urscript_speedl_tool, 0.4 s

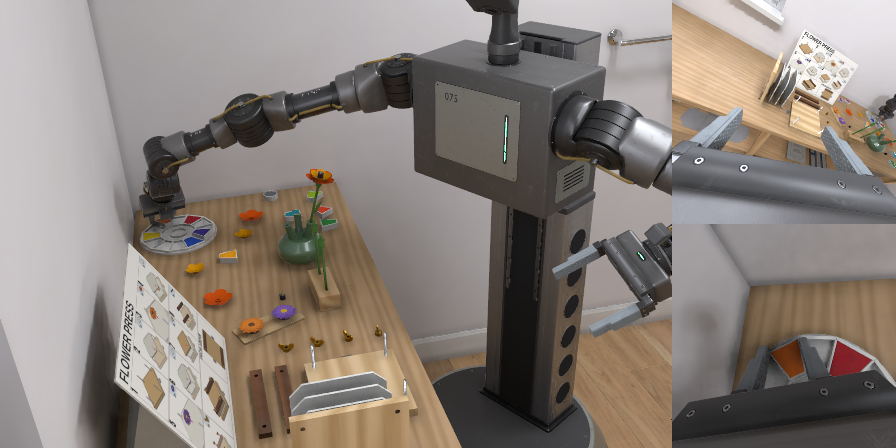R -538 931 1832, -27 76 58, 91 0 42, 42. L 326 666 957, -89 44 -10, -22 -24 94, 110. Base. Camera 962, -3 47 88, 100 6 0

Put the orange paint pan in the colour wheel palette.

speedl(in_tool([0.000, 0.000, 0.000, 0.00, 0.00, 0.00]), a=5) # right
rq_move(118) # right
speedl(in_tool([0.000, 0.000, 0.000, 0.00, 0.00, 0.00]), a=5) # left
rq_move(0) # left
set_base([0.000, 0.000, 0.000])
